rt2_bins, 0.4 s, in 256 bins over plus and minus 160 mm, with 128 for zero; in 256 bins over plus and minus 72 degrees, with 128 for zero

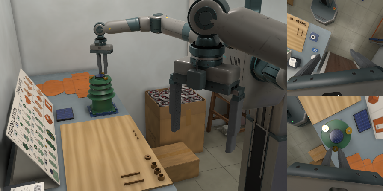R 537 -734 230, 0 0 -100, 86 -51 0, 23. L 478 477 438, 0 0 -100, -54 84 0, 128. Base. Camera 748 1001 770, -24 -90 -38, -96 26 -2

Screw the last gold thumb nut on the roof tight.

0 127 130 128 128 128 62 255 128 128 128 128 128 128 0 128 128 128
